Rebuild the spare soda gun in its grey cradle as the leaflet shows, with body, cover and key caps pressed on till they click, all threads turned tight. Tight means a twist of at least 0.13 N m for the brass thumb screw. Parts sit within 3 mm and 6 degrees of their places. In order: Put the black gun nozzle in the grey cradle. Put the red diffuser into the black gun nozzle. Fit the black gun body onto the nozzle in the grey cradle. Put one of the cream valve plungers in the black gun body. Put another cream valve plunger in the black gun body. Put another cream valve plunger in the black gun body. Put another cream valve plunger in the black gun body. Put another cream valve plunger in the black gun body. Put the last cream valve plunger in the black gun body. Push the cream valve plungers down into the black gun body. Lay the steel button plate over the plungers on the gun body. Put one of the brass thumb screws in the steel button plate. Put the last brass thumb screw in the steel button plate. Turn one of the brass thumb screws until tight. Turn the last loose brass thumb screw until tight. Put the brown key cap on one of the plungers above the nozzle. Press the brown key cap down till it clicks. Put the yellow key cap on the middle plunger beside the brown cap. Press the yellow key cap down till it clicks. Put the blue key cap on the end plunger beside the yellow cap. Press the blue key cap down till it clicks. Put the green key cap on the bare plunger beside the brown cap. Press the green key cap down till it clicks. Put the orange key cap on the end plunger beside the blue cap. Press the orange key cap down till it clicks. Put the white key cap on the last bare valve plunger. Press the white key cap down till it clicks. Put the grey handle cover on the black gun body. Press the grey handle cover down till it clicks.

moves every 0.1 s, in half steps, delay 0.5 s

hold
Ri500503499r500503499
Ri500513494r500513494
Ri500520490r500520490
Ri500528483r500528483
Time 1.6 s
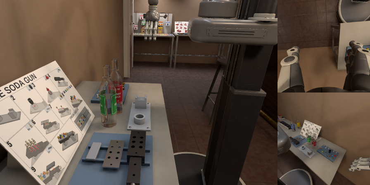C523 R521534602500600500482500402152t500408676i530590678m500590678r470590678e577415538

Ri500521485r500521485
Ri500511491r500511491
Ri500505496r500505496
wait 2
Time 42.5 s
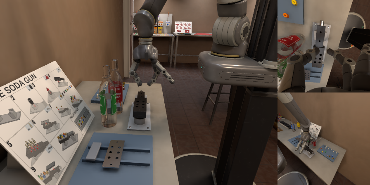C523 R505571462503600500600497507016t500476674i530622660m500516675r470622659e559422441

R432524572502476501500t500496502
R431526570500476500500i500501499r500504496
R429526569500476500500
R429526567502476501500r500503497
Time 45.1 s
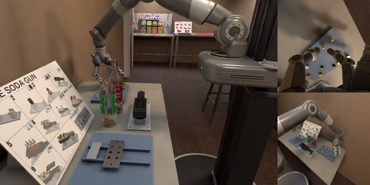C523 R444593531506600505574492567022t500476676i530625657m500521678r470625657e507471478

R500508500t500505500m500495500
R500504500t500505500m500495500
R500502500t500501499m500499499
Rt500506497i500497503m500490495r500497503
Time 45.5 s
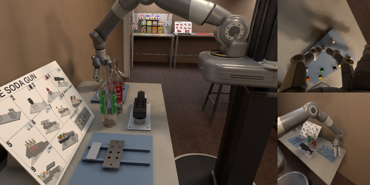C523 R444598531506600505574492567012t500481676i530625657m500517678r470625657e507474479

Rt500512494i500493506m500480490r500493506
Rt500516492i500493506m500475487r500493506
R500500500i500492506r500492506
Ri500492506m500476489r500492506
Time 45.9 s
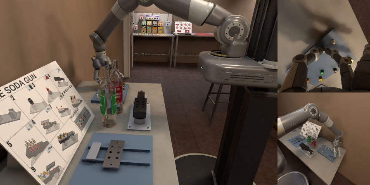C523 R444599531506600505574492567005t500485676i530625657m500513679r470625657e506475479

R500494500i500492506r500492506
R500488500i500492505r500492505
R500484500i500492505m500476488r500492505
R500482500i500493504r500492505
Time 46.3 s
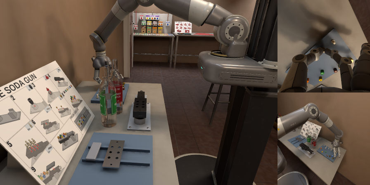C523 R444599531506600505574492567002t500487675i530618663m500512677r470618662e506475479

R500478500i500493504r500492504
R503474497
R514474487i500495502r500496502
R528478473i500496502r500495502
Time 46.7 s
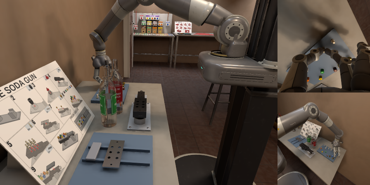C523 R444598531506600505574492567001t500487675i530610669m500512677r470610669e506474479

R548478453
R567480438i500496502
R577480432
R581480433
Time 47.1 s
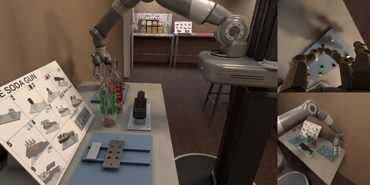C523 R445593530506600505574492567001t500487675i530601674m500512677r470599674e508471478

R583478434
R585478434
R583478432
R580478431
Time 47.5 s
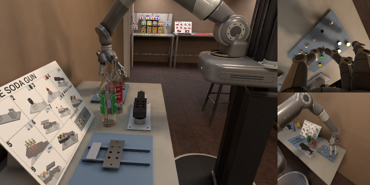C523 R454589521505600505574492567001t500487675i530597676m500512677r470595676e513459471

R578478430501500498500
R576478428
R570478422
R563478416
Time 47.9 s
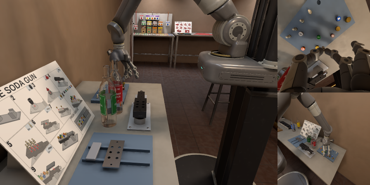C523 R475583504505600505574493567001t500487675i530595677m500512677r470595676e524443462

R553480407e562468472
R540484401500500500500
R527492397
R515496394
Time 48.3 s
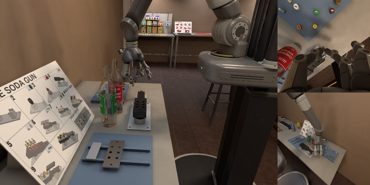C523 R491579490505600506574492567001t500487675i530595677m500512677r470595676e538432453

R504502395
R498508402
R495510420
R494512440
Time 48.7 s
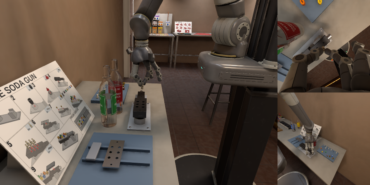C523 R504574467504600506574493567001t500487675i530595677m500512677r470595676e552424446

R494510463
R497508482
hold
hold
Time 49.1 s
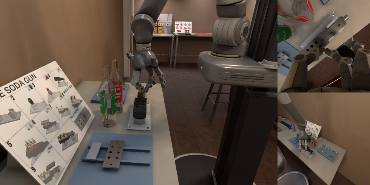C523 R505575447505600507574492567001t500487675i530595677m500512677r470595676e556424437

R500500500
hold
hold
hold
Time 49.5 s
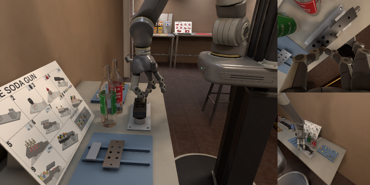C523 R504578437505600506574492567001t500487675i530595677m500512677r470595676e555426432

hold
R498504501501500498500
R496510501501500496500
R498512501
R499510502
R499508502
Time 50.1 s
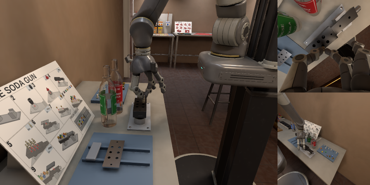C523 R504578437505600506574492567001t500487675i530595677m500512677r470595676e555426432

R500510500
R500514500
R502516501
R500516500
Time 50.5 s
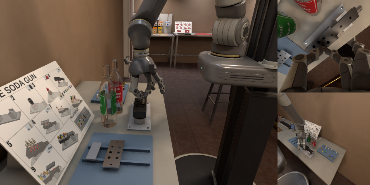C523 R503579437507600506574491567001t500487675i530595677m500512677r470595676e552428431

R500518500
R502518501
R502514501
hold
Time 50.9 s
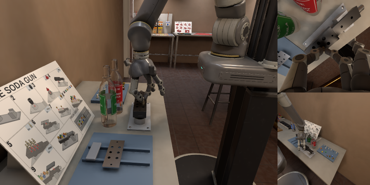C523 R503581437507600506574491567001t500487675i530595677m500512677r470595676e551429430

hold
R502506501t500510496m500481492
R500502500t500503499m500493498
R500500500t500499500m500501500
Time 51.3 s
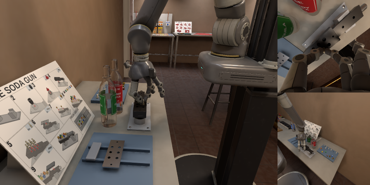C523 R503583438507600506574491567001t500487674i530595677m500512677r470595676e549430430

R502496501t500498500m500502500
R502490501t500497500m500503500
R500482500t500496500m500503500
R500478500t500493500i500515492m500506500r500514493
R499478502i500522487r500520489
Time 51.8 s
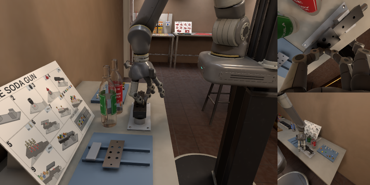C523 R503584438507600506574491567003t500486675i530595677m500512677r470595676e549430430

R498474514i500522486m500504500r500522486
R495468532t500497501i500514490r500515489
R496466559i500509492r500510492
R499468585i500506495r500506495
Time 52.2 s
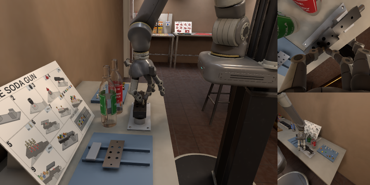C523 R503582438507600506574491567009t500483675i530595677m500516678r470595676e551429430

R502476598r500504497
R500488604
R493498606r500501499
R483506607
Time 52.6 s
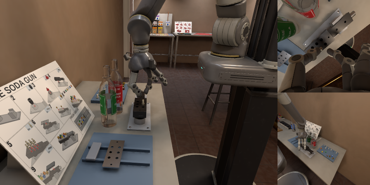C523 R502574443506600506574491567020t500477675i530620661m500521678r470619662e555426434

R472514602
R464518598r500503497
R455520593
R449522592
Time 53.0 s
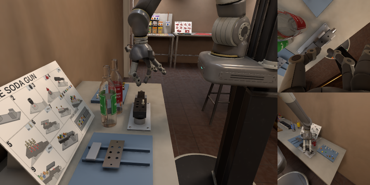C523 R502570465507600506574491567021t500476676i530625657m500521678r470625657e556423443

R442524588499500502500
R440526583
R436526582
R433526577
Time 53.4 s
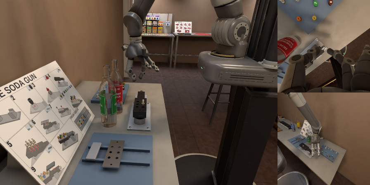C523 R495573487507600506574491567021t500476676i530624657m500521678r470622660e546427450

R429524576
R428526573
R424526570
R423526568e459566551
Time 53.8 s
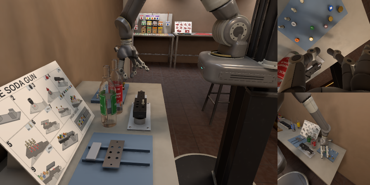C523 R482579507507600505574491567021t500476676i530624657m500521678r470622659e532437459

R424526564
R429526561
R441524546
R453518533
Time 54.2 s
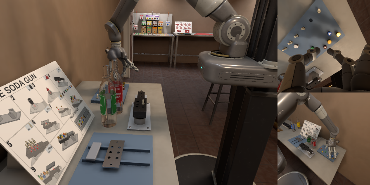C523 R466585524507600505574491567021t500476676i530624657m500521678r470622659e519450469

R471512521
R485508510
hold
hold
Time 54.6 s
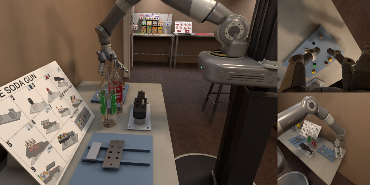C523 R450591538507600505574491567021t500476676i530624657m500521678r470622659e510467480

R500500500
hold
hold
hold
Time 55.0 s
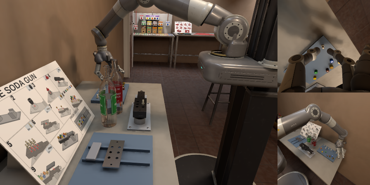C523 R445593542507600505574492567021t500476676i530624657m500521678r470622659e507476484

hold
R499510502t500505500m500496500r500503497
R499520502
R499522502t500505500
R500520500t500505500m500496500r500503497
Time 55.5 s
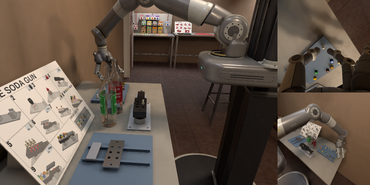C523 R445594542506600505574492567021t500476676i530624657m500521678r470622659e507476484

R500514500t500505500m500496500
R500508500t500505500m500496500
R500504500t500505500m500496500
Rt500501500m500499500
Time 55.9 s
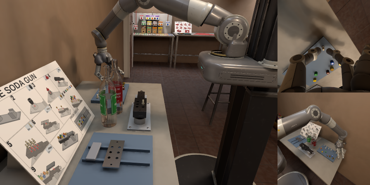C523 R444596542506600505574492567014t500480676i530624657m500518678r470622660e507477485

Rt500506497i500499501m500491496r500502498
Rt500511494i500495504m500482491r500499501
Rt500516492i500491507m500475487r500495504
Ri500492506m500476488r500493505
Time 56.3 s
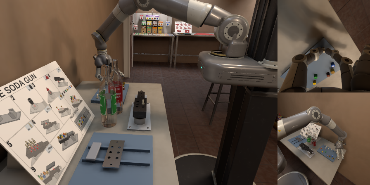C523 R444599542506600505574492567006t500485676i530624657m500514678r470621660e506479485

Ri500492506r500492506
R500496500i500492505r500492505
R500490500i500492505r500492505
R500482500i500492505r500493504
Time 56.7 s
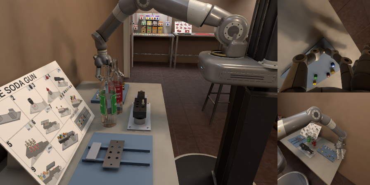C523 R444599542506600505574492567002t500487675i530621660m500513677r470619662e506479485

R500478500i500492505r500492504
R502476501i500492505r500493504
R502476499i500492504r500493503
R512478487i500494503r500494503
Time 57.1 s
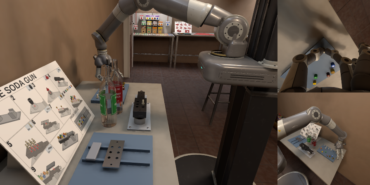C523 R444599542506600505574492567001t500487675i530612667m500512677r470611668e506479485

R523482471
R541482451i500497501r500497501
R556482435
R565482425500500500500
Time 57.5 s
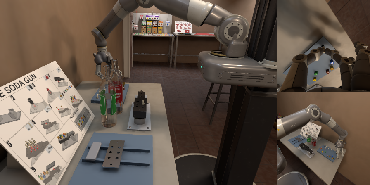C523 R444595542506600505574492567001t500488675i530602673m500512677r470601673e507476485

R570482422
R572482422
R571484424
R571484424
